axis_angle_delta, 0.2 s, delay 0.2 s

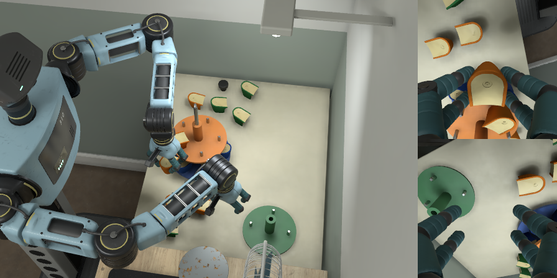R 563 3 179, 6 16 -99, -93 36 0, 60, tips 19 -38 131, 19 38 131, -19 39 131, -19 -39 131. L 367 98 178, -1 0 -100, -94 33 1, 28, tips 19 22 129, 19 -22 130, -19 -27 131, -19 27 131. Base. Camera 671 -664 1537, -12 53 -84, 99 16 -4

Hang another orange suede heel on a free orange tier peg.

right position: 0.0 0.0 0.0; gripper: 6.0; thumb: 0.0 0.1 0.0; index: 0.0 0.0 0.0; middle: 0.0 0.0 0.0; ring: 0.0 0.0 0.0
left position: 6.0 6.7 8.0; rotation: 0.01 0.00 1.00 51.2; gripper: 1.4; thumb: 0.0 -2.3 -1.0; index: 0.0 3.6 -2.0; middle: 0.0 4.2 -2.3; ring: 0.0 -4.3 -2.4
base: 0.0 0.0 0.0
